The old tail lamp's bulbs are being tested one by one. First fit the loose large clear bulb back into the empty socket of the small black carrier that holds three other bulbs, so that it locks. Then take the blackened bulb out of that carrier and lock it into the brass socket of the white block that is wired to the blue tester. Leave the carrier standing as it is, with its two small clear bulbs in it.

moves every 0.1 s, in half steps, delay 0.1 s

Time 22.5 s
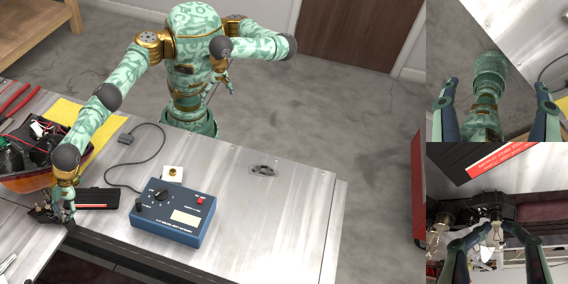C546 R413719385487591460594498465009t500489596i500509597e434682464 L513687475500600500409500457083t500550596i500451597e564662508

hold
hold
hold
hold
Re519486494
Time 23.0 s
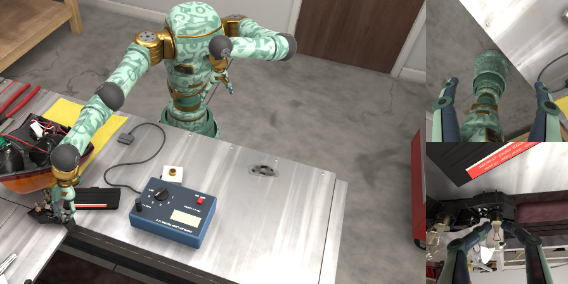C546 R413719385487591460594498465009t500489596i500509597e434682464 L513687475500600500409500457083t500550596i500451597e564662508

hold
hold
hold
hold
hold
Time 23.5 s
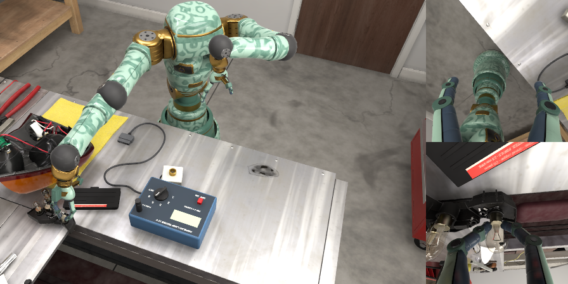C546 R413719385487591460594498465009t500489596i500509597e436680464 L513687475500600500410500457083t500550596i500451597e564662508

hold
R501502506498500500500e479524508
R501504508494500501500e452546515
R503506510
R503504508496500502500
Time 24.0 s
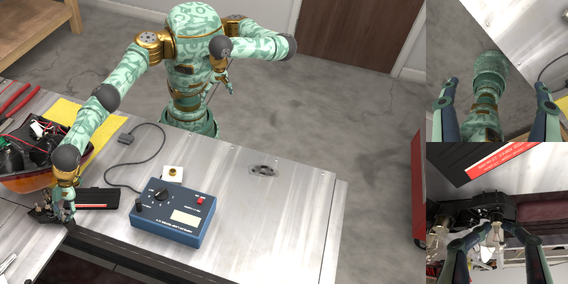C546 R413720385486590458594498465009t500489596i500509596e429686466 L513687475500600500409500457083t500550596i500451597e564662508

hold
R501504506
hold
hold
R506474505t500523486i500469477 Lt500491500i500512500
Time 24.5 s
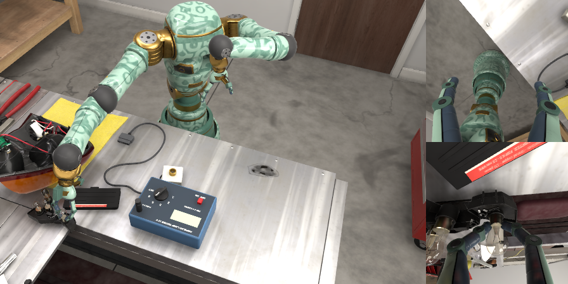C546 R413720385486589457594498465009t500489596i500509596e428687467 L513687475500600500410500457083t500550596i500451597e564662508

R513442505t500526482i500466470 Lt500488500
R533418508i500465469 Lt500489500i500511500
R551408516498498502500t500526481i500466470 L506498503t500492499i500510499
R567416533498492502500 L525498495496506502500t500493500i500511500e515494512
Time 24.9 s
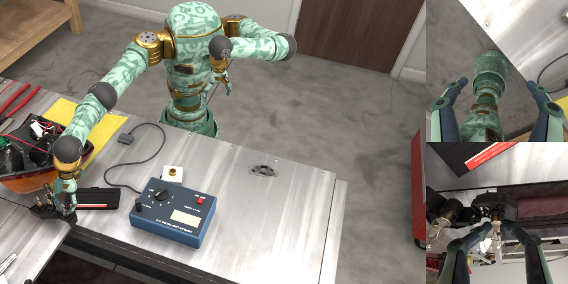C546 R418707386486589457594498465008t500489596i500508596e428682467 L513687475500600500409500457063t500538597i500463597e564662508

R577432551500484500500 L546498485492512501500t500494500i500511500e527482525
R581450565500478500500 L561498478490516503500t500494500i500510500e535486530
R583464571500476500500 L569498475489516505500t500494500i500505500e535500526
R585472573500474500500 L571500473490516503500t500493500i500504500
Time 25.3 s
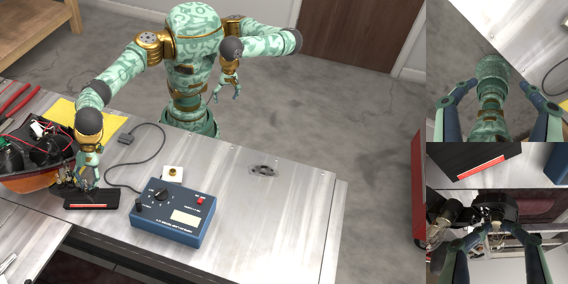C546 R435694397491589455597498478008t500489595i500508596e421685470 L524687470498600494406496466043t500530597i500475597e572659514

R589478570500474500500 L569500473490518503500t500498500
R594486564502476500500 L569498473489518505500t500494499i500515497
R598492561502476498500 L569498475489518505500t500497500i500501500
R600496557500478498500e524500486 L567500477489516505500t500490498i500511497
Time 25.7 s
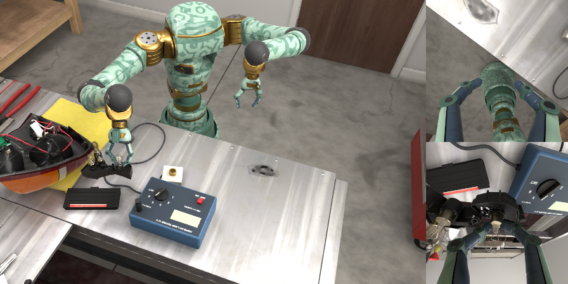C546 R455690411500589454600498496008t500489595i500508596e421687470 L540687463493599487403491480029t500524596i500483596e578663519

R601500555500478500500e524490486 L561498478489514505500t500499500i500494501
R601500555500478500500e534486482 L550498481492512503500
R601502555500478500500e540486480 L538500488494510503500
R601508551500478500500e549488479 L521498494
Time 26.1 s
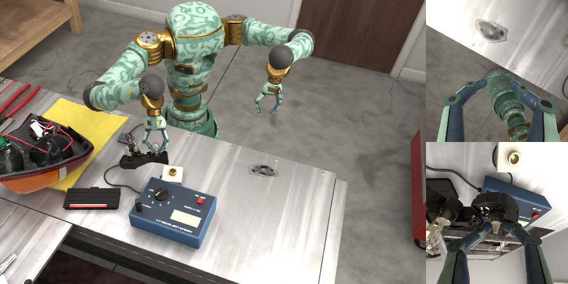C546 R478691423508589455599498513008t500489595i500508596e428684467 L552687458489598482401487491029t500521596i500481597e581665521

R601512549500478500500e559496478 L506498501
R602518547500478500500
R600524543500480500500
R596528539500480500500
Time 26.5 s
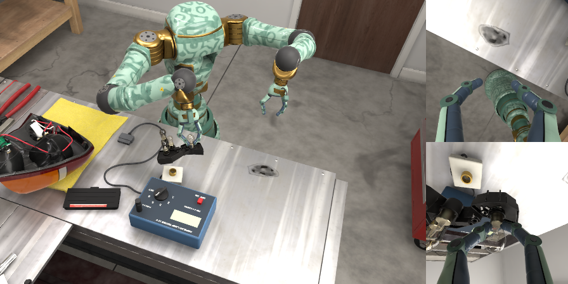C546 R501694433515589457595498530008t500489595i500508596e441685462 L553687458488597481401486492032t500522596i500479597e582665521

R587532535500482500500
R567540529500486500500
R546548521498490500500
R523550513
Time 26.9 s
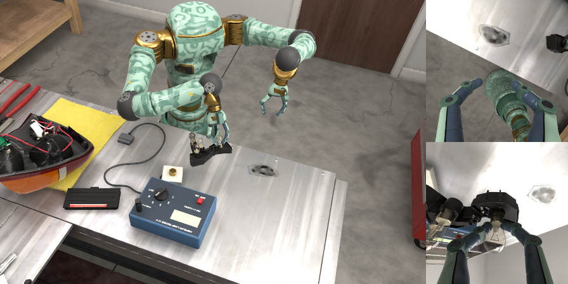C546 R519703440520589459591498541008t500490595i500508596e452690461 L553687458488597481401486492032t500522596i500479597e582665521

R506548505
R500542502
R498534502 L500498502
R498526502
